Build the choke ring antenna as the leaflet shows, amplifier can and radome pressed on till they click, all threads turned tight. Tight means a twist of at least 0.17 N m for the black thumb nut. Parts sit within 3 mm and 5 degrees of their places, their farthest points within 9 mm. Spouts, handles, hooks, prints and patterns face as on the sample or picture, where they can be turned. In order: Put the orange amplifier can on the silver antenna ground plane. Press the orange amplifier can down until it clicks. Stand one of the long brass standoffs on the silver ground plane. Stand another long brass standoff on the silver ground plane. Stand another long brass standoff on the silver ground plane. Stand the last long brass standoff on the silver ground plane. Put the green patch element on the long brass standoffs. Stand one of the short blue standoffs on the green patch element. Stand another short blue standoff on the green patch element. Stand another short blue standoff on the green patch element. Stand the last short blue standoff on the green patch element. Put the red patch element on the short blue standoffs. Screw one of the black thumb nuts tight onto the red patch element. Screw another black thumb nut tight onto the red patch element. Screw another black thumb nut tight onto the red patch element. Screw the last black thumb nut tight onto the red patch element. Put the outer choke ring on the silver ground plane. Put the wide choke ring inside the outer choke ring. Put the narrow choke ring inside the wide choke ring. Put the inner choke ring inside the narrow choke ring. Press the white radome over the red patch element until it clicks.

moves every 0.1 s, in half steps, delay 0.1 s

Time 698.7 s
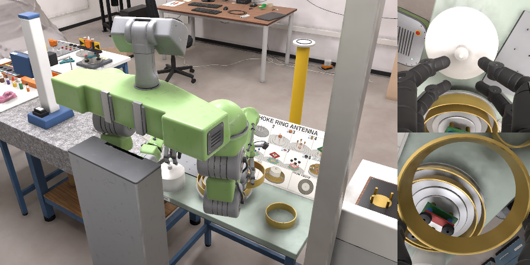C530 R538743590500600499503499400126t519415640i518587639m482586639r482414639e520693516 L464749622500600500523500597035t519525646i518475647m482475647r482525647e439709553

R424504560
R435506550
R458520531
R480536514
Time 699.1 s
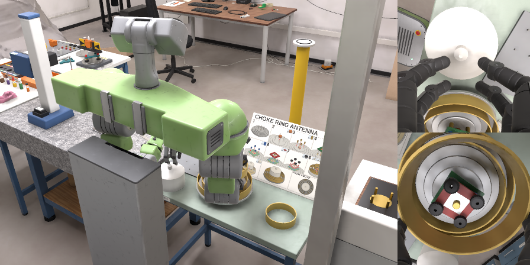C530 R523744603501600499503499400126t519415640i518587638m482586639r482414639e514689527 L464749623500600500523500597035t519525646i518475647m482475647r482525647e439709553

R498542501
R501538496
R501522496
R501508496
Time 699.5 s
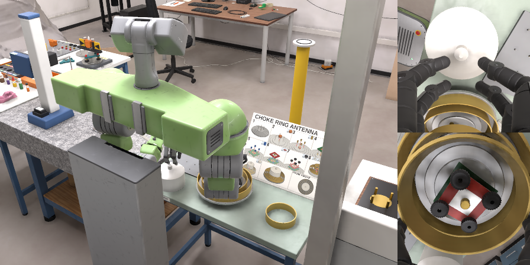C530 R520752606500600499503499400126t519415640i518587638m482586639r482414639e513691529 L464749622500600500523500597035t519525646i518475647m482475647r482525647e439709553

hold
hold
Rt499516507i500480508r500518507
hold
